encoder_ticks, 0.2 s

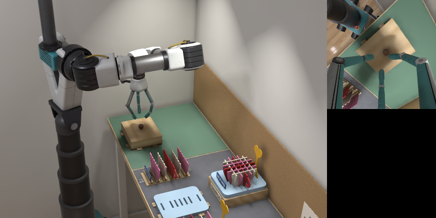R joints 97 27 -115 116 -95 68 -94, 360 -26 142, 2 0 -100, 100 5 2, 44, tips 0 -29 199, 25 14 200, -24 15 199. Torso joints 475. Base. Camera -688 -1647 1375, 50 69 -53, 81 -59 0
3150,2358,742,3367,964,2822,975,44,0,-29,199,25,14,200,-24,15,199,475,0,0,2048

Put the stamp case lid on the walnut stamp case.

3206,2407,758,3432,1015,2848,969,44,0,-29,200,25,14,199,-25,15,199,473,0,0,2048
